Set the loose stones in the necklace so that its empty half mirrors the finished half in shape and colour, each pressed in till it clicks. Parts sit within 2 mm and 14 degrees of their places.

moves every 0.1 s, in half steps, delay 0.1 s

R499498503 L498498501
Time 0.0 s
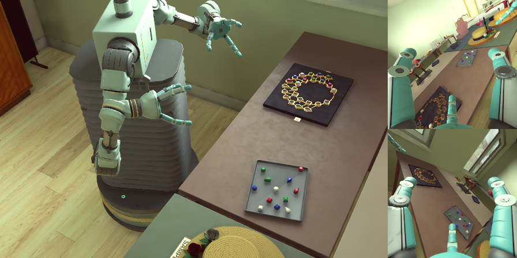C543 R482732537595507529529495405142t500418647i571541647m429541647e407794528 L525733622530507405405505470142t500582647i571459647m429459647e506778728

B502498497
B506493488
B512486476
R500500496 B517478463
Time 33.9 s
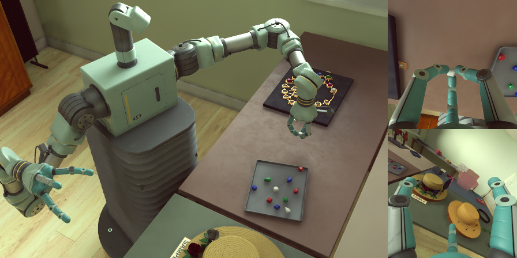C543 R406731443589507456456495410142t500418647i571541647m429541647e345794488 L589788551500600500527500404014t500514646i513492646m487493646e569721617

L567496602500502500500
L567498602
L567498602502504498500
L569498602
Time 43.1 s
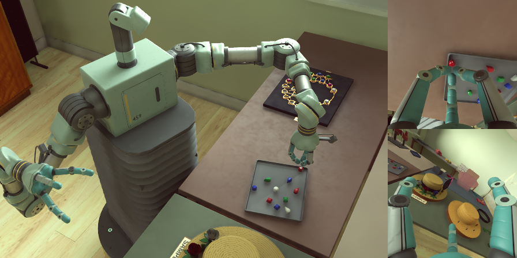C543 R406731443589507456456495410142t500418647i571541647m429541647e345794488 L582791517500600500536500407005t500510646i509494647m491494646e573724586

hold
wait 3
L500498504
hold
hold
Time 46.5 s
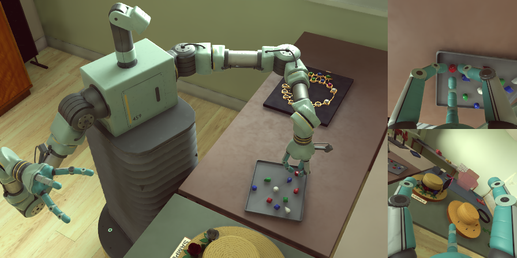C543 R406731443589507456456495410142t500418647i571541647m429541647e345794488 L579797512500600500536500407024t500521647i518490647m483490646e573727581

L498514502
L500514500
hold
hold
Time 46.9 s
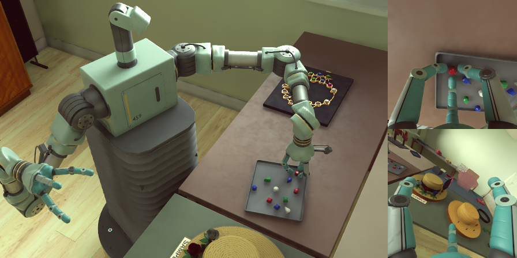C543 R406731443589507456456495410142t500418647i571541647m429541647e345794488 L579800512500600500536500407024t500521647i518490647m483490646e573729581

L498500502
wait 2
Lt500495500i496502500m504502500
hold
Lt500495500i496502500m504502500
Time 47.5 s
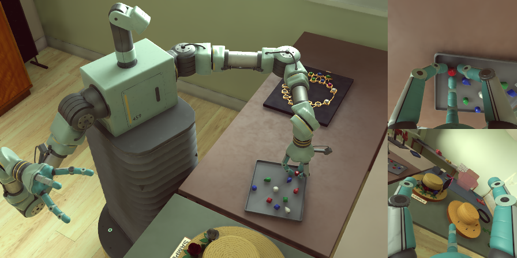C543 R406731443589507456456495410142t500418647i571541647m429541647e345794488 L579800512500600500536500407021t500518647i516491647m484491646e573729581

Lt500495500i496503500m504502500
Lt500495500i496503500m504502500
Lt500499500i499500500m501500500
Lt500497498i495503497m505503497
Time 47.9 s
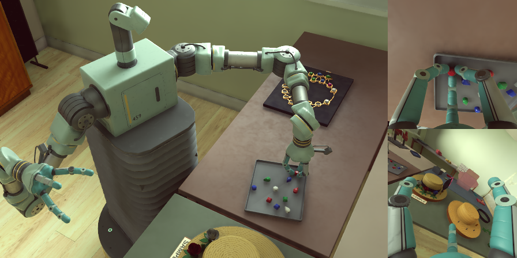C543 R406731443589507456456495410142t500418647i571541647m429541647e345794488 L579800512500600500536500407014t500514647i514492647m486492647e573729581

Lt500494496i491505494m509505494
L498496502i491505495m509505495
L498488502
L500476504m508504496
L503464510i492504496
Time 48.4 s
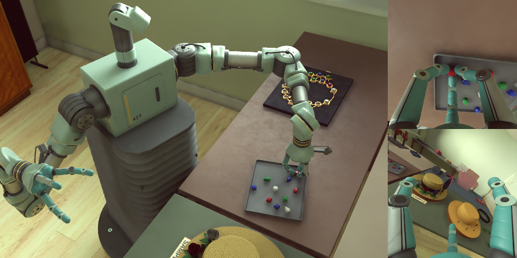C543 R406732442589507456456495410142t500418647i571541647m429541647e345794488 L578800512500600500536500407012t500514646i513493646m487493646e573729581

L508456523
L514452545
L526456570
L537466595
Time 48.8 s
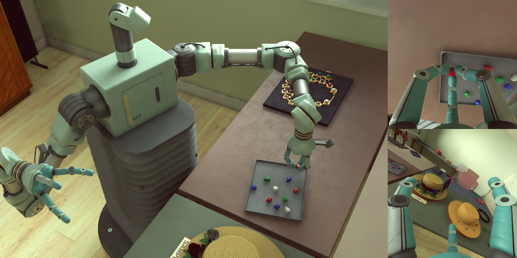C543 R406732442589507456456495410142t500418647i571541647m429541647e345794488 L580793515500600500536500407012t500514646i513493646m487493646e573725585

L544478611
L547488620
L549494622
L547496622
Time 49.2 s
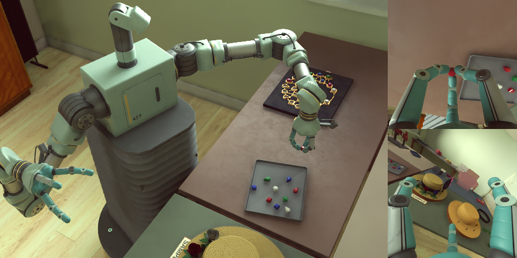C543 R406731443589507456456495410142t500418647i571541647m429541647e345794488 L587788534500600500536500407012t500514646i513493646m487493646e572723603

L547498622
L547498622
L549498622
L549496620
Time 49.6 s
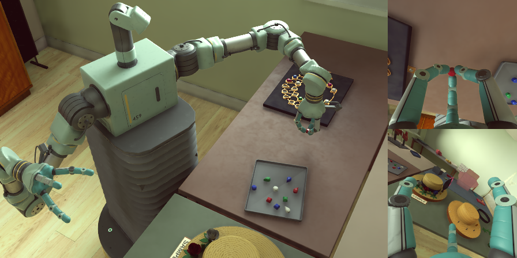C543 R406731443589507456456495410142t500418647i571541647m429541647e345794488 L596788556500600500536500407012t500514646i513493646m487493646e568724621

L549498622
L549498622
L547502620
L546506616
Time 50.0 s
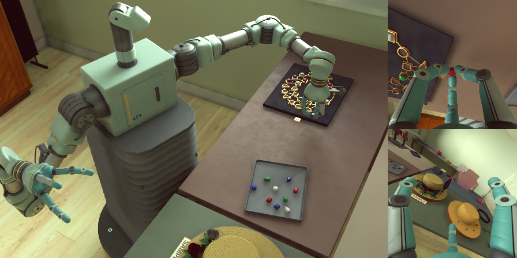C543 R406731443589507456456495410142t500418647i571541647m429541647e345794488 L604789576500600500536500407012t500514646i513493646m487493646e562726634

L542512607
L536514591
L524516566
L513516539
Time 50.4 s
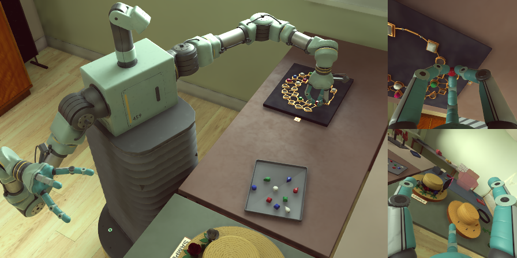C543 R406731443589507456456495410142t500418647i571541647m429541647e345794488 L614791598500600500536500407012t500514646i513493646m487493646e558727641

L506514520
L501510508
L498506502
hold
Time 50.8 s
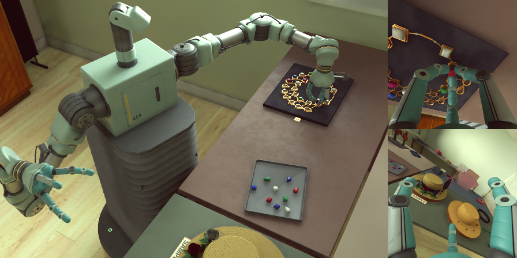C543 R406731443589507456456495410142t500418647i571541647m429541647e345794488 L616794604500600500536500407012t500514646i513493646m487493646e557728641

hold
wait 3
L498496498
hold
hold
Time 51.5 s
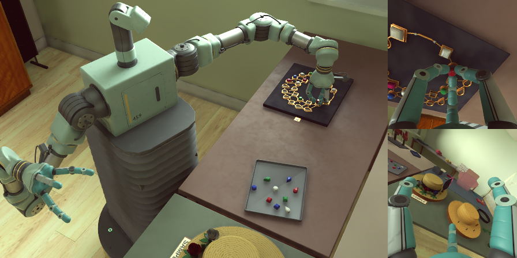C543 R406731443589507456456495410142t500418647i571541647m429541647e345794488 L616795604500600500536500407012t500514646i513493646m487493646e557728641

hold
L498498498
L500498496
L500500496
L500500498m509503496
L498502500
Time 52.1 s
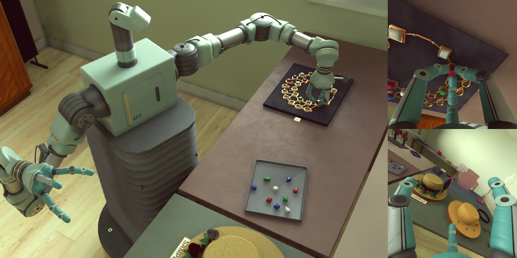C543 R406731443589507456456495410142t500418647i571541647m429541647e345794488 L616795603500600500536500407012t500514646i513493646m487493646e558728641

L498504500
L498504500
L498502500
L498500500
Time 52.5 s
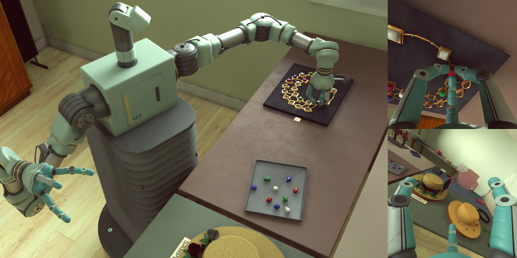C543 R406731443589507456456495410142t500418647i571541647m429541647e345794488 L616796603500600500536500407012t500513646i513493646m487493646e558728641

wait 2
Lt500497499i496502498m504502498
L496496500t500501500i499500500m500501500
Lt500502500i501499500m499499500
Lt500503500i502499500m498499500
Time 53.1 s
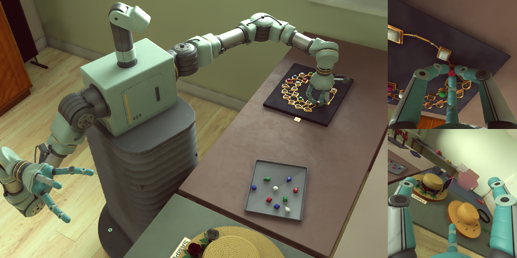C543 R406731443589507456456495410142t500418647i571541647m429541647e345794488 L616796603500600500536500407014t500514646i514492646m487492646e558728641

L498496500t500503500i503499500m497498500
L498494500i502499500
Lm499499500
L498490500t500502500m499500500
